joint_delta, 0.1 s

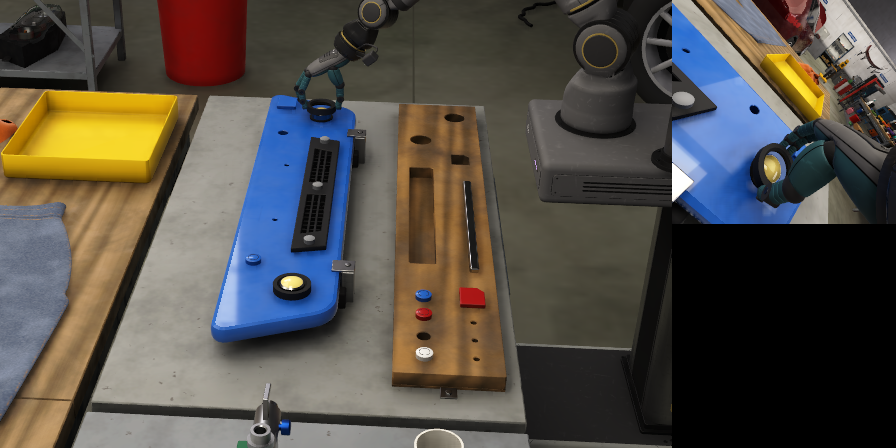R joints 22 35 11 98 14 11 -27, 582 -84 61, 0 0 -100, 100 -1 0, 52, tips 13 6 105, 18 70 105, 3 70 105. Torso joints 526. Base. Camera 453 1943 969, 4 -86 -50, -100 -6 2

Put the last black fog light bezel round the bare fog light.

R505516506501500484495485t501512500i500493499m500495499 B500500500
